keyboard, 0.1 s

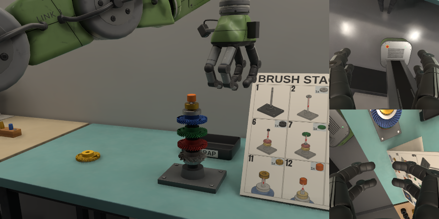R 140 111 645, -1 100 0, 71 1 70, 29, tips 18 -23 131, 18 22 131, -18 22 131, -18 -23 131. L -604 194 649, 0 100 0, 98 0 -20, 126, tips 18 74 147, 18 -74 147, -18 -74 147, -18 74 147. Base. Camera 360, -1 23 97, 100 4 0

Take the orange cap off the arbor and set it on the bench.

R> a1 x1 L> a1 B 3 9 1.6
